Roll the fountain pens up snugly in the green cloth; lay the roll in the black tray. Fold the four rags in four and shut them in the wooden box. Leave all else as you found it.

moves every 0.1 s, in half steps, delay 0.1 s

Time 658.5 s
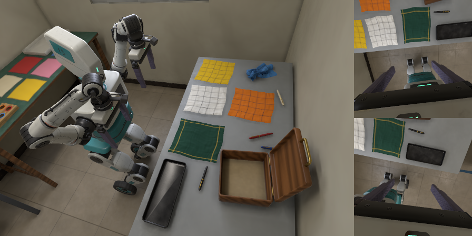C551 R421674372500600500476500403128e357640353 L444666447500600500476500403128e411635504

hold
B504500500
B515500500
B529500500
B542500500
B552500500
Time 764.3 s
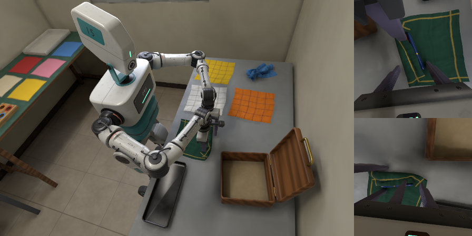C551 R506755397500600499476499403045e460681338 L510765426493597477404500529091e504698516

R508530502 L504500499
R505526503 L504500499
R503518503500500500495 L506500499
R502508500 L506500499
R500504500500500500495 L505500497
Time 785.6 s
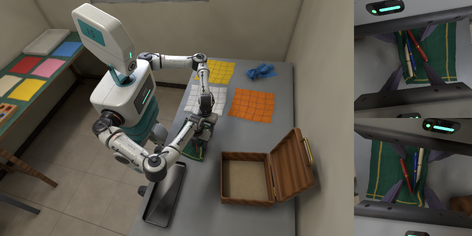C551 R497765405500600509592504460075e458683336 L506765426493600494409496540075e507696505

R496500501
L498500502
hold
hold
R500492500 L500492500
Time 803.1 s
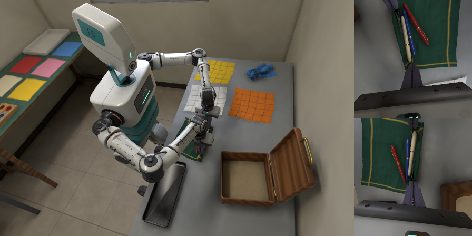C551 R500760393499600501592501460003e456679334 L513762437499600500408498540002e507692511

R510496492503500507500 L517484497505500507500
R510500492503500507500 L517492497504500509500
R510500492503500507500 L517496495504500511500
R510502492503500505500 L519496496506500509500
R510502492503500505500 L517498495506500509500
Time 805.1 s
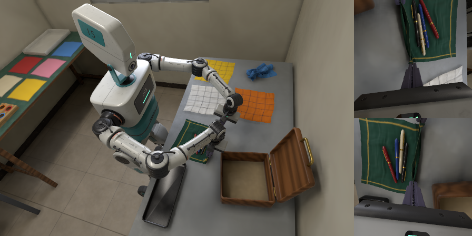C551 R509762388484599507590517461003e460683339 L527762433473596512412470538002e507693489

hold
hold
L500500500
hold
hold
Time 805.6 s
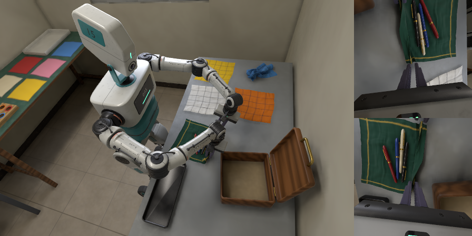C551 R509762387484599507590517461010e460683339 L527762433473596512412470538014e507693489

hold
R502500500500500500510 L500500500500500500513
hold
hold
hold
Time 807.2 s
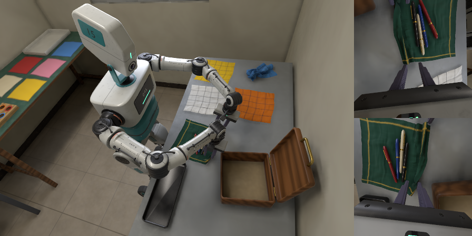C551 R509761388485599507591516461030e460683339 L527760433475596511412472539040e507692491

R496472501497500493500e492476490 L492470498496500491500
R494472501497500493504e492476490 L490472498496500489512
R493474503497500493500e490478490 L487476493494500489500
R491476504497500493512 L484480490494500489524
R489476506497500495500 L480482490494500489500
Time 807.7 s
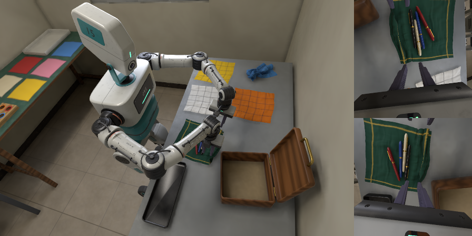C551 R508754388492600504591509460031e458677336 L525753432485599507410483540050e508688498

R485476505497500495509 L476484487494500491512
R482478506497500493500 L473486484496500491500e501486506
R482480508497500493506 L471488484496500489510
R482482508497500495500 L469492483496500491500
R484486507498500498503 L475496484495500493504
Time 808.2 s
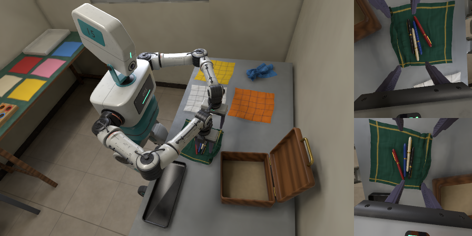C551 R504747390498600501592502460057e455673333 L518748428496600502409495540086e508685501

R489490506498500498500 L482496488497500495500
R493496505 L488498491498500498500
hold
hold
R500500500
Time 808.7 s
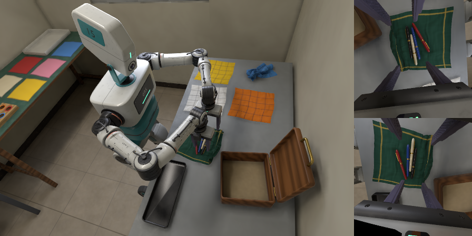C551 R501745391500600500592500460060e454671333 L514747425500600500408500540090e508685500

hold
R499500504500500500503 L499502504500500500495
R498502508 L500504510
R497504516502500498506 L502510519498500502500
R495506522 L504514528495500503495
R495508525502500498506 L504518531493502503500
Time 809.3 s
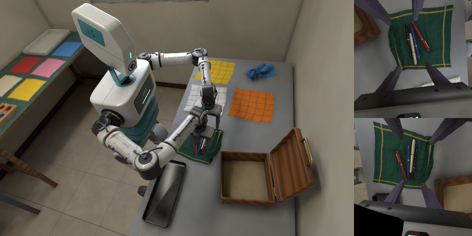C551 R501745393501600501592500460066e455671333 L514749427500600499408500540085e508686503

R496512530502500498500 L502522531493502503495
R495514532504500499506 L500526527495500503500
R495516532504500499500 L502528521495500503495
R494518529504500499507 L501528513495500503500
R497520526505502497500 L500530508495500503495
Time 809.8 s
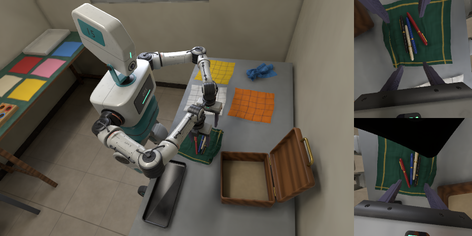C551 R499749401502600503592500460078e457674336 L514755435497600493409500541069e506690514

R499522522505502497506 L499530504
R500522520504500499500 L500530502498500500495
R501522516e507506508 L500526498
R502524511 L500522500500500500495
R504526509 L498514498
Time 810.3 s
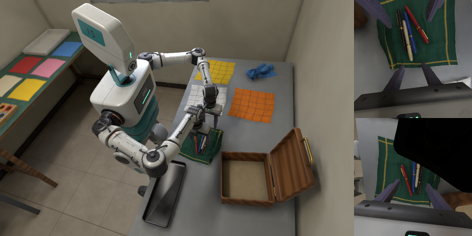C551 R499755407503600507591500460091e459677338 L514763436496599491409500541059e505695517

R502530509 L497506495500500500495
R503530507 L496500491
R501526504 L495498487500500500495
R499520504 L493500484
R500516502 L491500484500500500495
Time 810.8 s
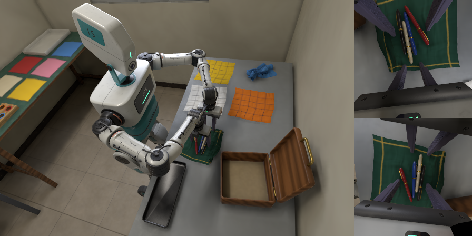C551 R499762409503600507591500459091e461681340 L513765434496599491409500541044e505696515

R502510500 L491500486
L493500486500500500495
R500500500500500498495 L493500486e503494486
R502500498 L494500489500500500495
R505500497 L499496496
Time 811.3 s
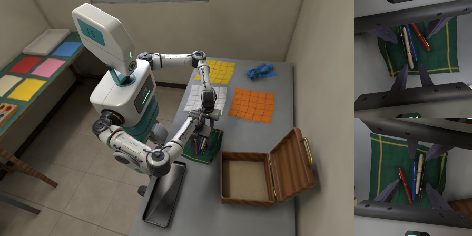C551 R499765409504600507591499459091e461682340 L511765430496599491409500541034e506695511

R507500497500500500495 L501494504500500500495
L504490511
R504500499500500500495 L507484514
R504500499 L510480508
R505500497500500500495 L512480501
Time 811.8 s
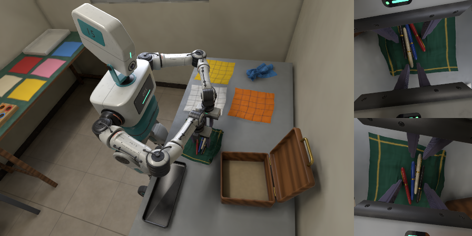C551 R501765409504600507591499459076e461682340 L512762431496599491409500541024e506694512

R505500497 L515478495
R505500497500500500494 L518478494
R504500499 L521478490500500500505
R504500499500500500495 L525478487
R505500497 L528480483500500500512
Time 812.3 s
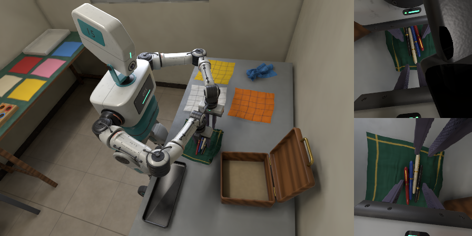C551 R502765408504600507591499459065e461682340 L516756430496599491409500541024e507691510

R505500497500500500496 L528480482
R504500499 L526484483500500500504
L519488486
L512494490
hold
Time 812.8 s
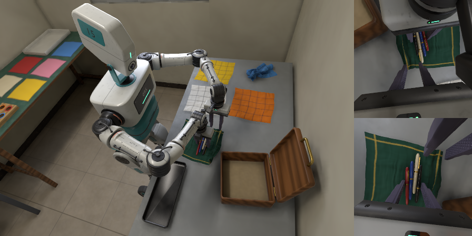C551 R503765408504600507591499460056e461682340 L523752426495599491409499541040e508689505

hold
L500500500
hold
L498502502500500498460
L494504507
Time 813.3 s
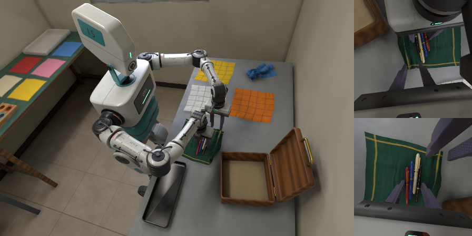C551 R503765408504600507591499460056e461682340 L524751425495599491409500541040e508689504

L491508514
L488514520
L485518523
L485518523
L485516523
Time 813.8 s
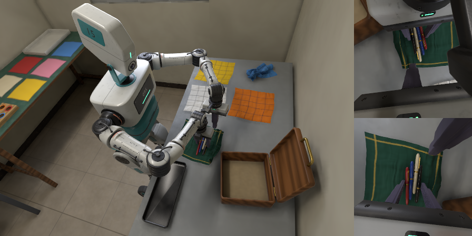C551 R503765408504600507591499460056e461682340 L521754429496600491409500541000e507690509

L485516523
L485514521
L488510516e497500516
L492510510e498500510
L495514505e499502506
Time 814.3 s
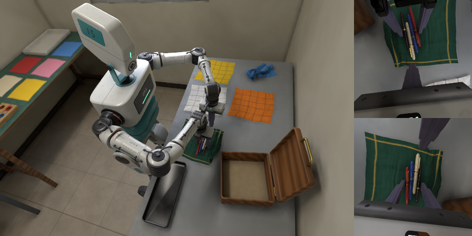C551 R503765408504600507591499459056e461682340 L517758435496600491409500541000e506692515

L498518502
L498520502
L496522501
L496520501
L498514500
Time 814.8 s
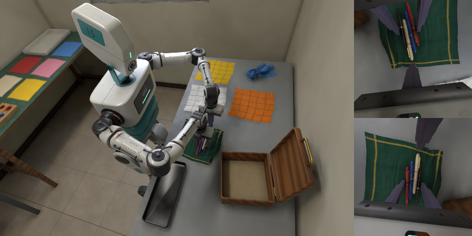C551 R503765408504600507591499460056e461682340 L516763436496600491409500541000e505694516

hold
L500500500
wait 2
L498500498
L495500493
L494500489
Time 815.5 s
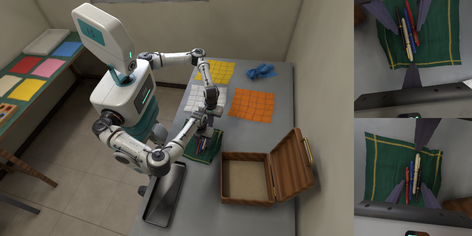C551 R503765408504600507591499460056e461682340 L516765436496600491409500541000e505695516

L493500484
L492500482
L491500484
L493500484
L493500484
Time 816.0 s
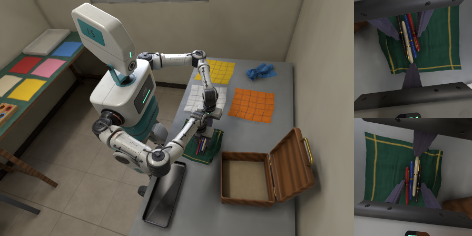C551 R503765408504600507591499459056e461682340 L514765432496600491409500541000e506695512

R500500500500502500500 L495500487
R500500500500504500497 L498500491
R500500500500506500500 L500498498
R500500500500508500500 L501498504
R498500500500510500500 L502498509
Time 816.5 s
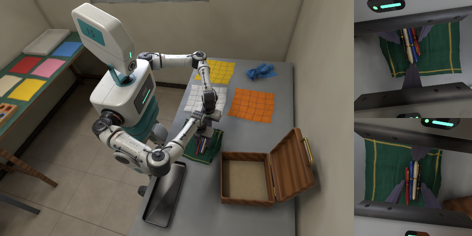C551 R503765408504600507590499457056e461682340 L513765429496600491409500541000e506696509

R498500500500508500500 L504498509
R500500500500506500500
R500500500500504500500
hold
R500500500500502500500
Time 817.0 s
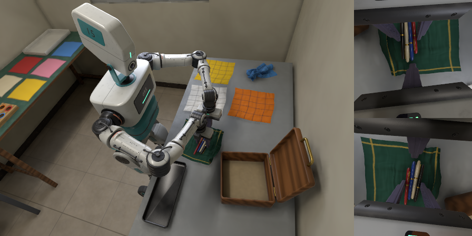C551 R503765408505600507587499451053e461682340 L513764430496600491409500541000e506695511

hold
hold
hold
hold
hold
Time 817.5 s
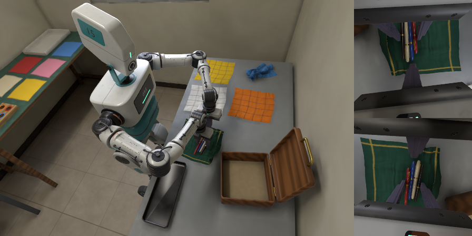C551 R503765408505600507587499450053e461682340 L513764430496600491409500541000e506695511

R500500500500496500500 L500496500
R500500500500494500500 L500492502500500500510
R500500500500494500500 L500486502500500500507
R500500500500492500500 L502482502500500500509
R500500500500492500500 L502480502
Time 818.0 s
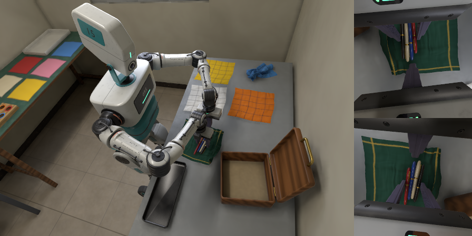C551 R503765408505600507588499453053e461682340 L513763431496600491409500541000e506695511

R500500500500494500504 L500480502500500502513
L500482500
R500500500500500500509 L502486498500500500505
L503488497502500498500
R500498500 L507490495502500498506
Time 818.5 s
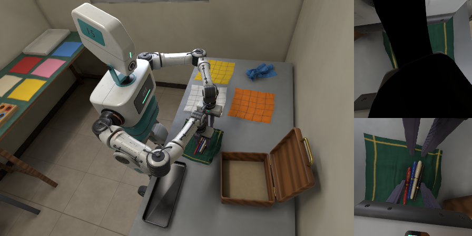C551 R503765408504600507590499457059e461683340 L514758431496599491409500541018e506692512

R500492500 L511492494
R500484500 L514492491502500500505
R500474500e498480500 L517492487502502498500e501496488
R500468500 L519494486502500498505e503490478
R500468500 L522496484e503488474
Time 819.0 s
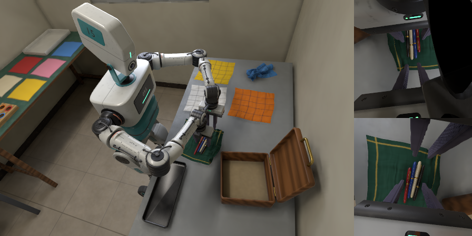C551 R503761408504600507590499457062e461680340 L517755429497600493409500541029e507691508

R500474498500498502494 L524496483502500498505
R505478495 L528496482
R508484490498500502500 L527496481500500498503
R516490483495500503500 L524498483500500498500
R523492478495498503494 L521498486
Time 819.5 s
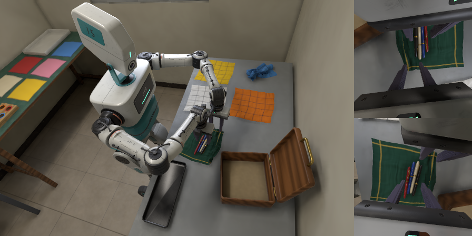C551 R504754406503600506591500458056e461677340 L524754424497600495409500541042e508689501

R529492471495498503500 L517500489
R532492466496498501494 L512500490
R534494464496498501500
R532498466496500501494 L500500498500500500503
R526500475
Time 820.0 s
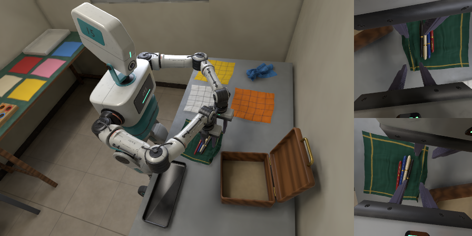C551 R512752398501600502591500459044e462676341 L528754421498600495409500541042e508689497

R518500481498500500500
R510500490498500500500
hold
hold
R500500500500500500497
